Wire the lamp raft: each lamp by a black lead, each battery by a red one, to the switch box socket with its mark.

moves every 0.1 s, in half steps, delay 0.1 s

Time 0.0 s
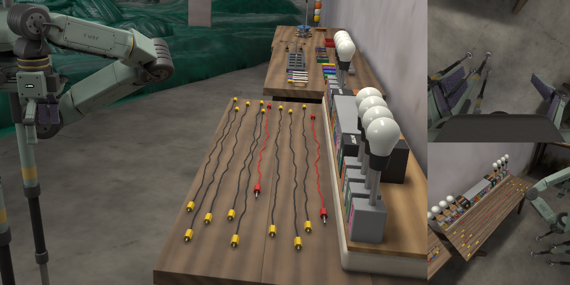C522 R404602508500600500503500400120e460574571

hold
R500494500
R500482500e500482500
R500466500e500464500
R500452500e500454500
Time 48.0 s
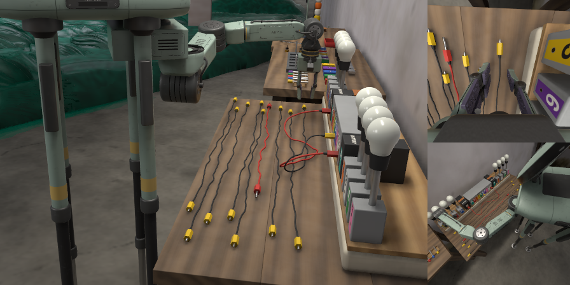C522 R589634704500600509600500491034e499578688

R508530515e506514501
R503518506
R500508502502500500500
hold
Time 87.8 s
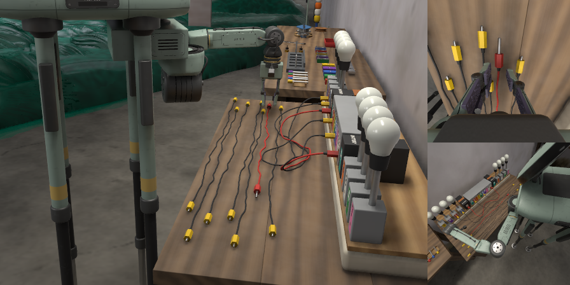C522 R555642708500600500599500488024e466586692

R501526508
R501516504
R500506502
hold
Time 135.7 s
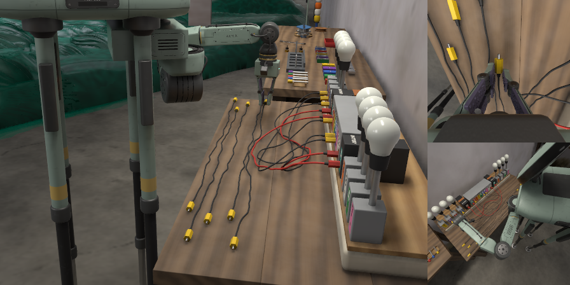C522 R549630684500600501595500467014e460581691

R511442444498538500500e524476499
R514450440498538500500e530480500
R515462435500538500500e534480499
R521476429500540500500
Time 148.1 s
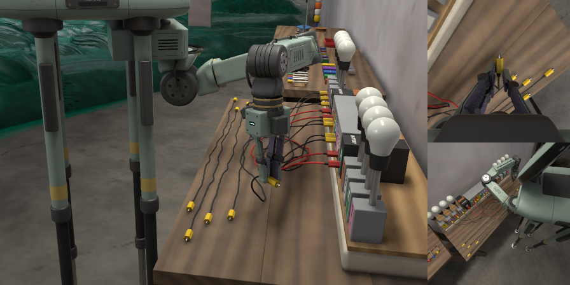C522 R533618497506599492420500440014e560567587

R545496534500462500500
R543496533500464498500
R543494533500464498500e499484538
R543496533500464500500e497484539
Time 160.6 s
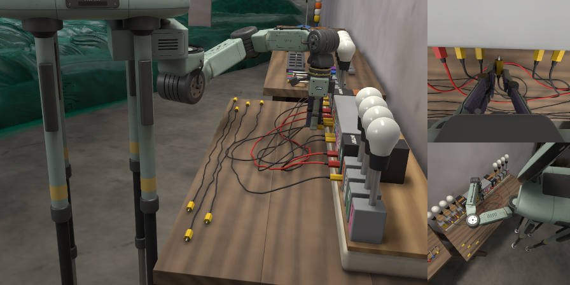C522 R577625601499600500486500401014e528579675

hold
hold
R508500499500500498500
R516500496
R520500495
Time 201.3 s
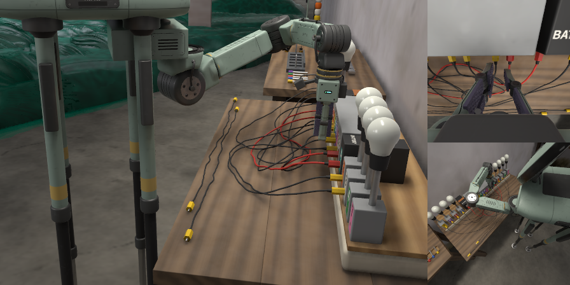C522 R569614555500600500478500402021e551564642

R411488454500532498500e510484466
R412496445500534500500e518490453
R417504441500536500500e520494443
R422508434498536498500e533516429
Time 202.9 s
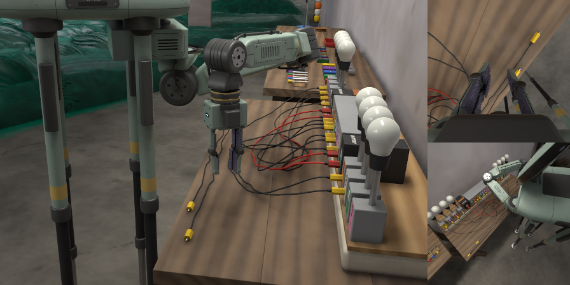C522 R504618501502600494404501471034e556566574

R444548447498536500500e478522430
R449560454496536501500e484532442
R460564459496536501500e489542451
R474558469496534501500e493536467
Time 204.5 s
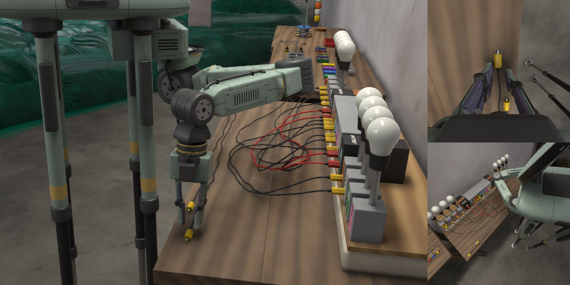C522 R489642484499600491401500517022e551580555

R499516496
hold
hold
R500502500500500502478
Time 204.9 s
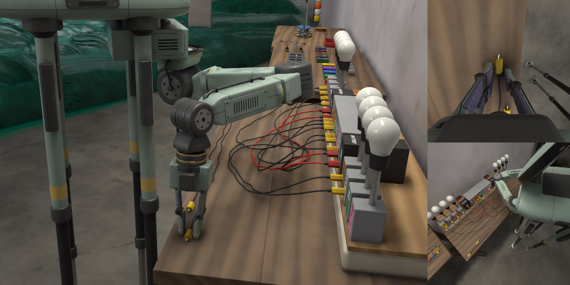C522 R489645483499600491401500517022e551581555

hold
hold
hold
hold
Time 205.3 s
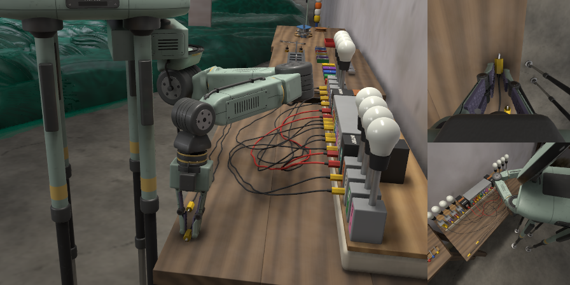C522 R489645483498600491401500517015e551582555

R500500500
hold
hold
hold
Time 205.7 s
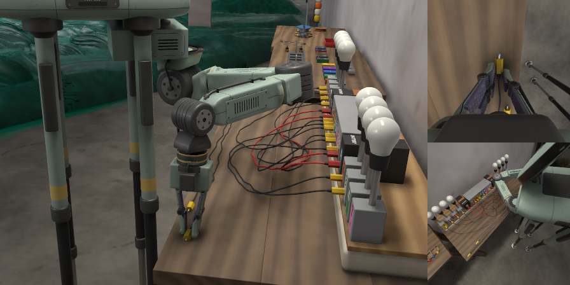C522 R489645483498600491401500517014e551582555

hold
R500490502
R503480506500498498500
R509466509500492498500e502474512
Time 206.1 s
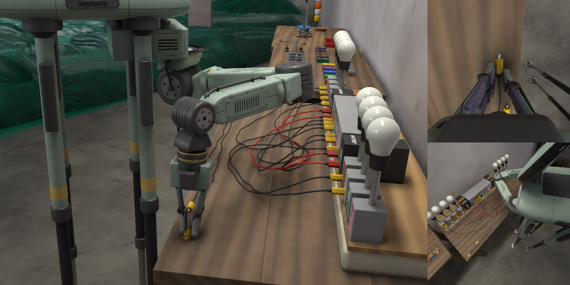C522 R489643483498600491401500516014e551581555

R515454510500486500500e505470520
R524448511500478502500e507470525
R531450508500470500500e505470525
R537452507500466500500e503466526
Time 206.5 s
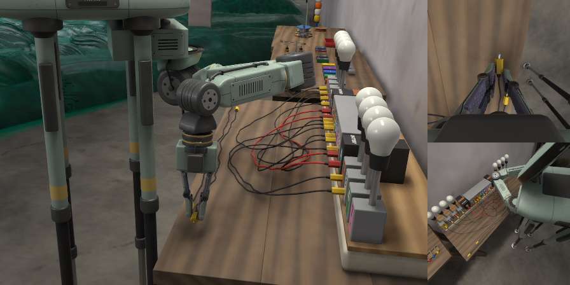C522 R494633485500599490400500501014e553574560

R537454507500464500500e503470526
R539454505500464500500
R539454505500464500500
R543462502500464500500
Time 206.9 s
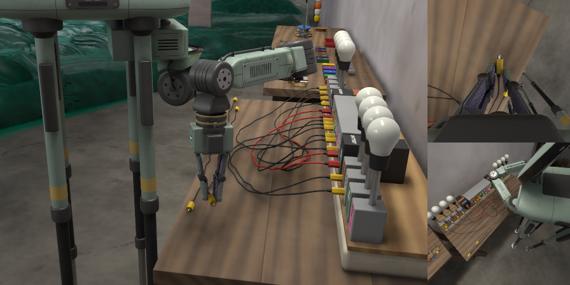C522 R502623487502599490403500474014e554568566

R546474500500464500500
R554482495500464498500
R557490492500464498500e509514509
R561494490500462500500e511522505
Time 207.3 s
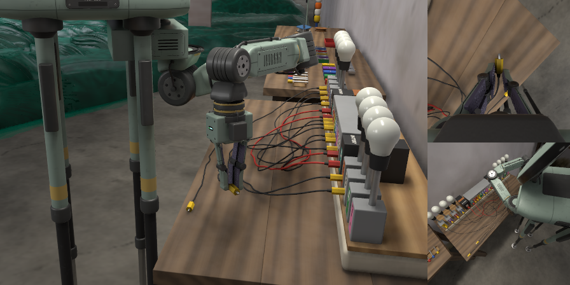C522 R513618486505599491414500450014e555567569

R561498490500464500500e507510507
R561496490500464498500e503496510
R559496490500464498500e501494508
R557496490500464498500e499492504
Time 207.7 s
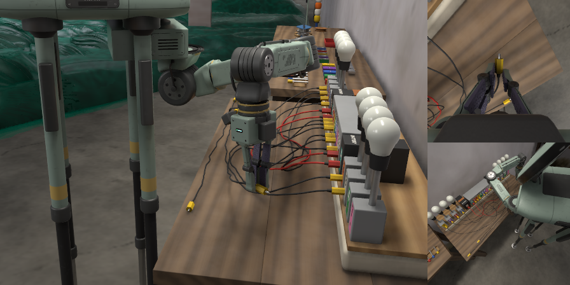C522 R526617484507599493431500428014e556568571

R559496490500464498500e499494504
R559496490500464500500e501496504
R559498490498464500500e500498502
R557506490500464498500
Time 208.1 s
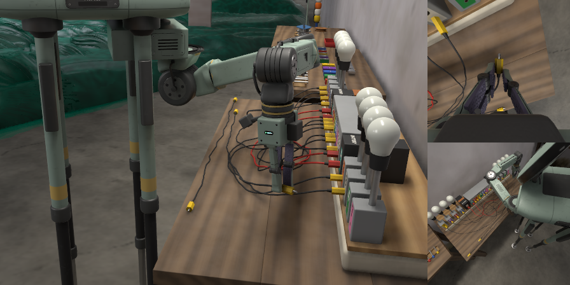C522 R539617482509599495452500412014e556567572

R555514492500464498500
R552522495500466498500
R552528495500466498500
R544528496500474498500
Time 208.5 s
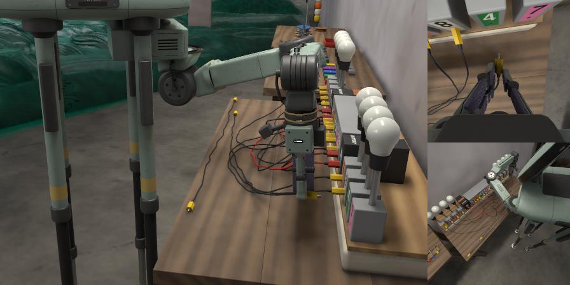C522 R550621480511599498477500403014e556570571

R534524495500482500500e502506500
R522518497498490500500
R512508498
R506504499
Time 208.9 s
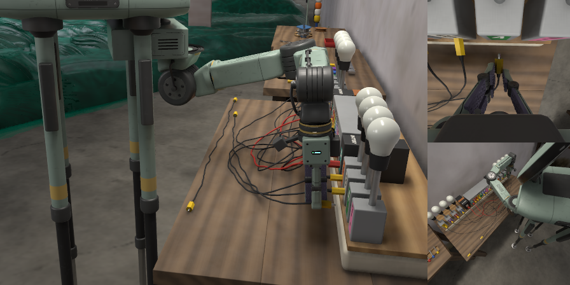C522 R556625480511599498485500401014e557571571

hold
hold
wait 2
R508500499500498500500
R518500498
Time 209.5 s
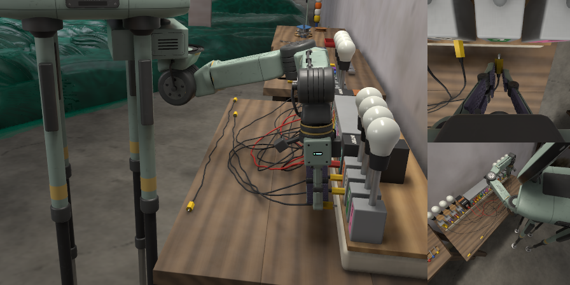C522 R556625480511599498485500401014e557571571

R520500497
R518500498
R518500496
R518500496
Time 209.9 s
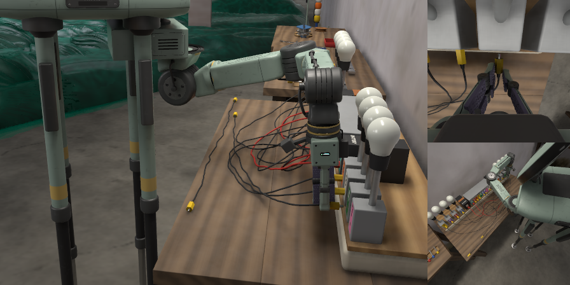C522 R560625479511599498486500401014e557572570

R520500499
R522500501500498498500
R528500500
R530502500
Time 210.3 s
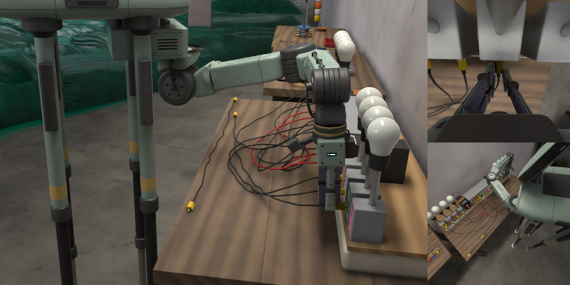C522 R562625479510599499486500401014e557573569

R524502501
R522502501
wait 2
R510502501
R498502500e498492502
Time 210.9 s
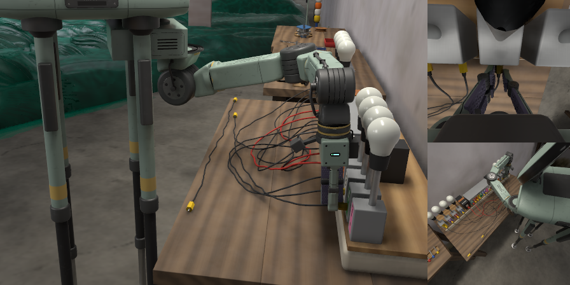C522 R563625479509600499486500401014e557573569

R496502501e498492502
Re498494500
hold
hold
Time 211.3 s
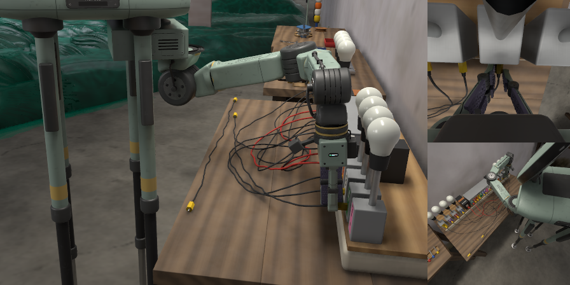C522 R563625479512599498487500401014e557572570

R498500502502500500510
R498500500502500500507
hold
hold
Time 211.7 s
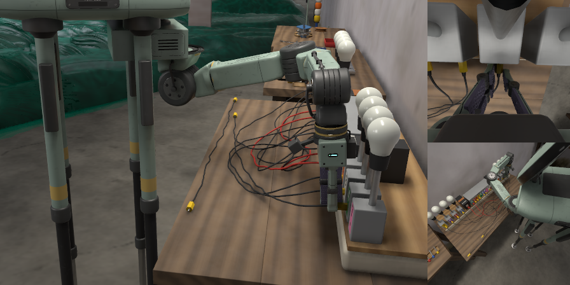C522 R563625479512599499486500401021e556572569

hold
hold
R500488500
R498474502
R489456508498498500500
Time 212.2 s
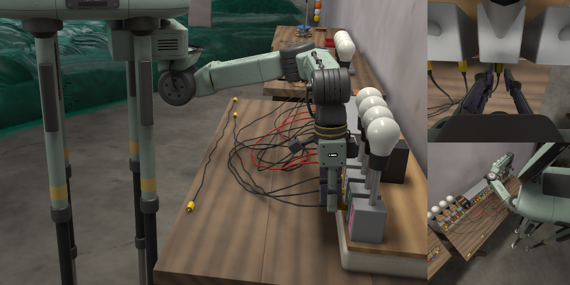C522 R563624479512599499487501401021e556571569

R480446517498496502500
R462452535500492502500e500468528
R445466554502488502513e502464544
R439480571502484500500
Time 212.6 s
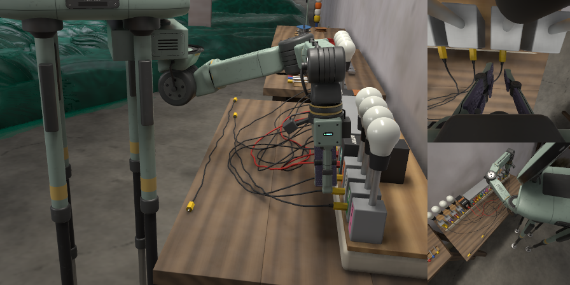C522 R557614484511599499491500400021e556564576

R443488582500480502500
R458496592501478504500e511482581
R474502602501476504500e512490589
R485506611503476504500e519518594
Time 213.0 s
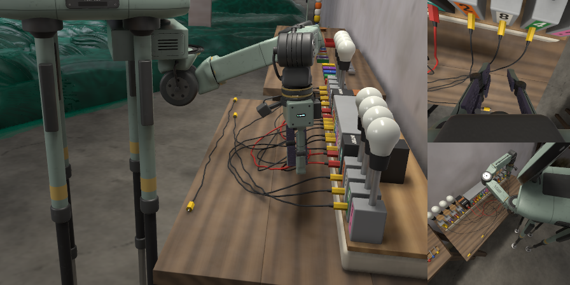C522 R546611502511599500506499400034e558560593

R491506610503476504500e517528595
R493506612500476502500
R493504610500476502500
R493506610503476504500
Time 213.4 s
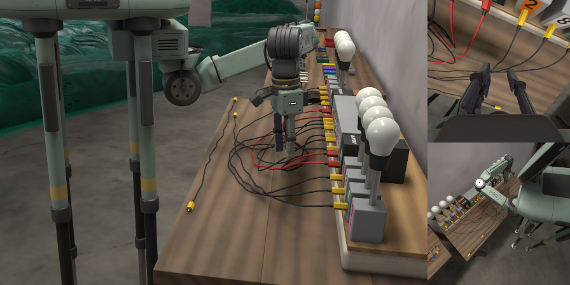C522 R544612526510600501523499403034e560564615

R493506610503476504500
R493506610501478504500e469506611
R493506612500476502500e453496617
R491506614500476502500e445504616
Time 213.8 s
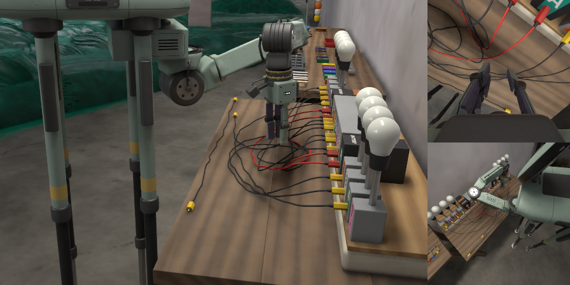C522 R542613549507600502539499408034e553566639

R491506610501476504500e442518609
R493506610501476504500
R493504612500476502500e422526608
R493504612500476502500e401514604
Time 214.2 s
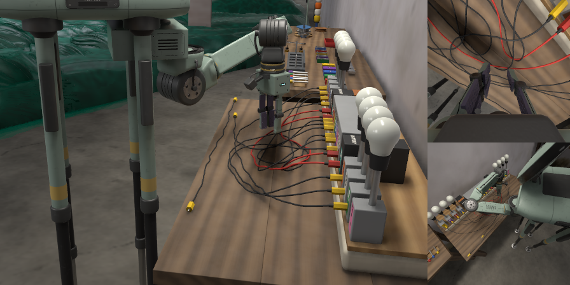C522 R540615573506600503555499416034e539571663

R491506612500476502500e376498600
R491506612500476502500e367504591
R491504612500476502500e357504578
R490504608500476502500e359510562
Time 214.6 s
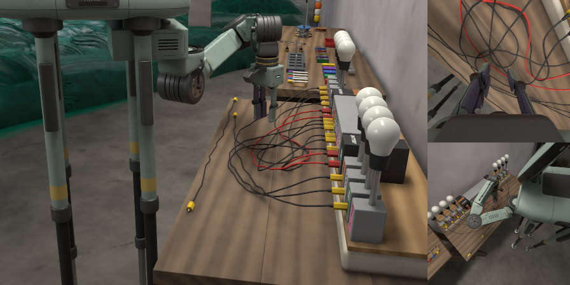C522 R538616596504600503568499427034e511572683

R489504611500476502500e347506549
R482504607500478502500e345498531
R476506606500478502500e343496515
R472506605500476502500e346494499
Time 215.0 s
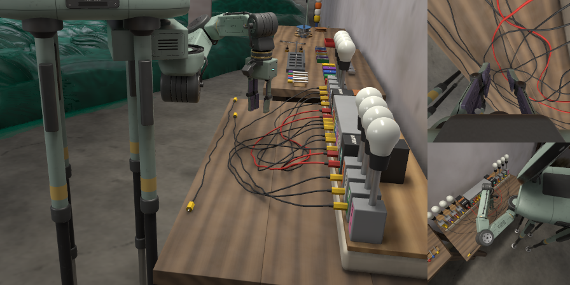C522 R535617620503600503580500440034e478573690

R470506607500476502500e357504489
R470504605500476500500e368498476
R468504607500476500500e383508471
R468506607500476502500e398500465
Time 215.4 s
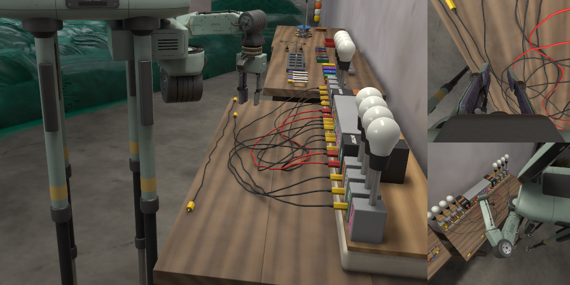C522 R529618642501600502589500455034e449574686

R470510605500478502500e414496463
R475524596500478500500e433508471
R482542587500476500500e453526484
R488560576500476500500
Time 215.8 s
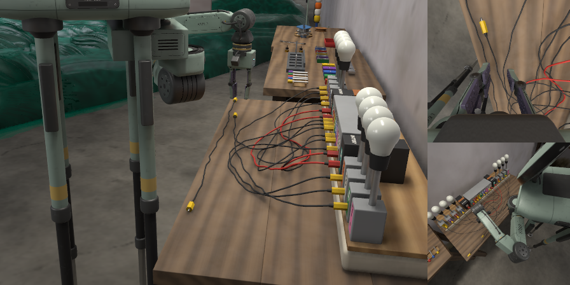C522 R522622663501600500596500471034e434577680

R492568564500478502500
R496562545502480500500
R500550530502482500500
R502532516500486500500
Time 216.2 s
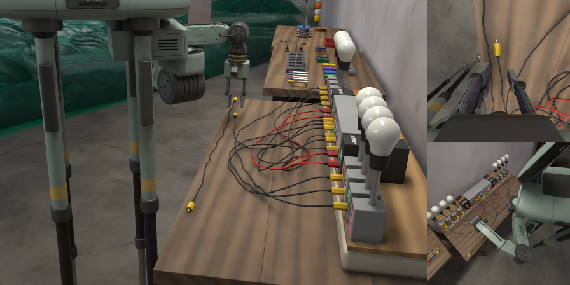C522 R521635675500600500599500486034e431584680

R503520508500490500500
hold
hold
R500500500
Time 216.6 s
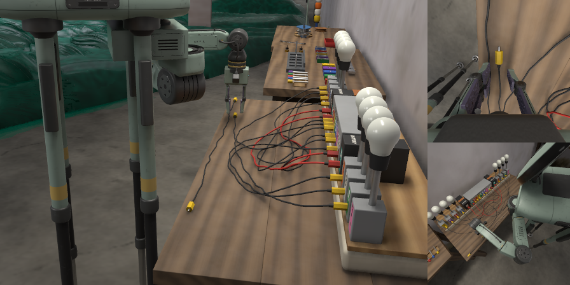C522 R521638677500600500600500492034e431585680

hold
R500500500500500500488
hold
hold
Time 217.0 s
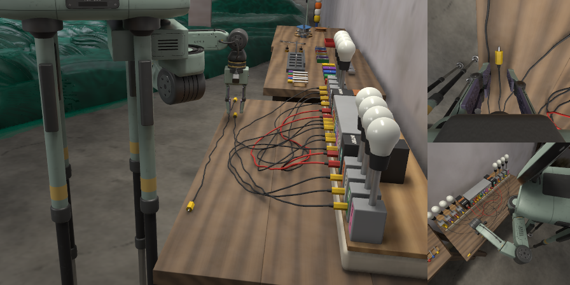C522 R521638677500600500600500492028e431585680

hold
R500502500
R501508504
R501516508
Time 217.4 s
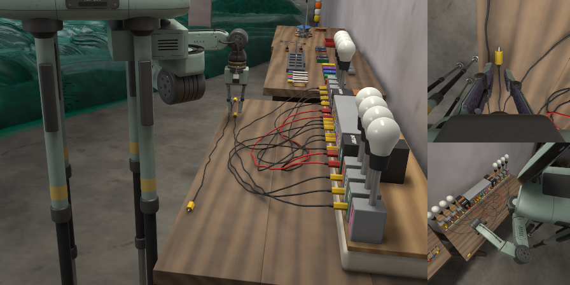C522 R521639677500600500600500492022e431586680

R502524512
R501530510e502510502
R501526508e502508502
R501516504e500502500
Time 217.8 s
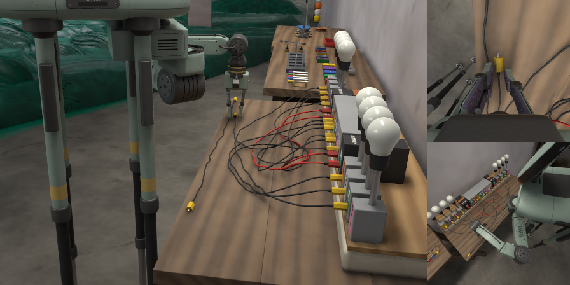C522 R521645680500600500600500492022e431588681

Re500504500
R500506500500500500478
hold
hold
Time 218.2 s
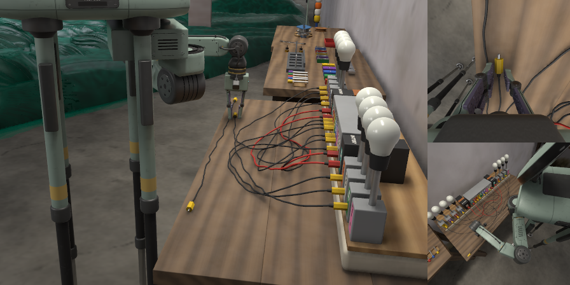C522 R521645680499600499600501492016e431588681

hold
R504504501502500498500
hold
hold
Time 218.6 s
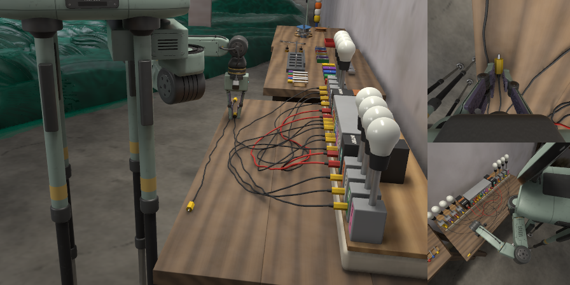C522 R521645680499600500600501492014e431588681

R502504500
hold
hold
R502496498
R503482494500502498500
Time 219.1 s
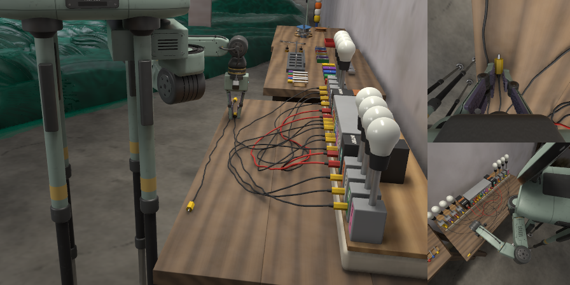C522 R521645680499600500600501492014e431588681

R504462483500508500500
R508444473500514500500
R515438462500524500500e521464505
R520436451500532500500
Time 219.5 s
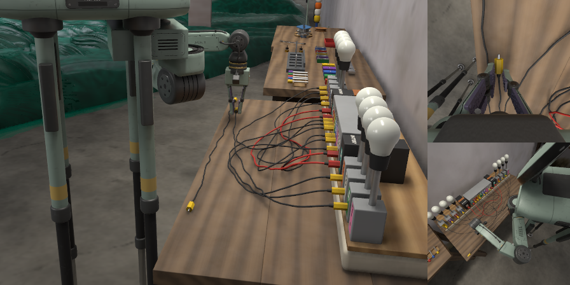C522 R522636675500600500599500485014e433583681

R521436447500536502500
R523438444498536500500
R526448442498538500500
R532464437498538500500
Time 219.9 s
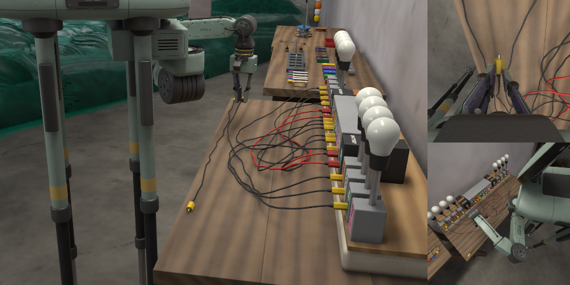C522 R527622664500600500591500459014e442577684

R539480430500538500500e567478519
R543490428500536500500e573478518
R544494423498538500500e583480517
R546498423498538500500
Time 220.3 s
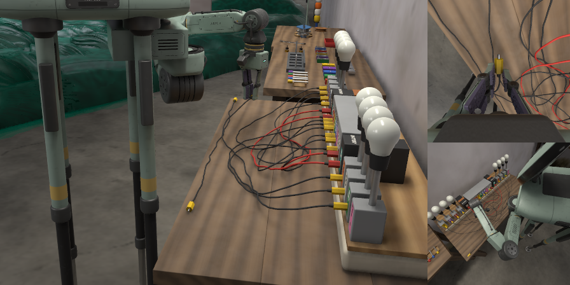C522 R536618649500600501576501435014e458572688

R545498427498536500500
R544498425500536498500
R546496425500536498500
R546496423500538500500e598480491
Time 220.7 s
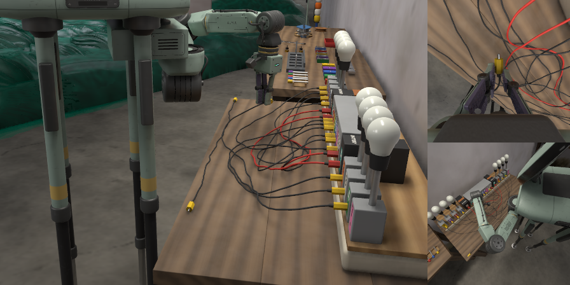C522 R545618633500600501556501417014e479569689

R544496425498536500500
R544498425498536498500
R544498425498536498500
R545498427500536500500
